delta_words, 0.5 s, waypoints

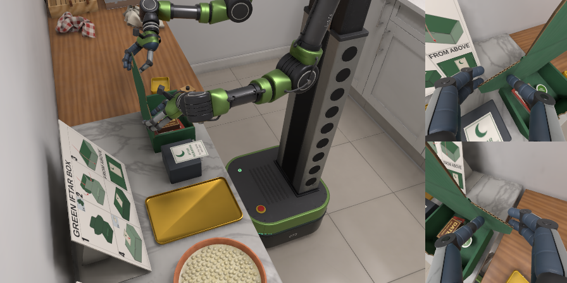R -292 818 1180, -48 62 -62, -78 1 62, 40, tips 0 -29 145, 12 29 146, -12 28 146. L -193 819 905, -77 62 17, 21 0 98, 38, tips 0 27 146, 12 -29 147, -12 -29 147. Base. Camera 1837, 0 72 70, 100 0 0

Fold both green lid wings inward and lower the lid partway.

R right 10 away 2 tipleft 1 close 18t500510500i500491500m500491500 L right 10 away 4 tipaway 0 close 18t500489500i500509500m500505500 B500500500
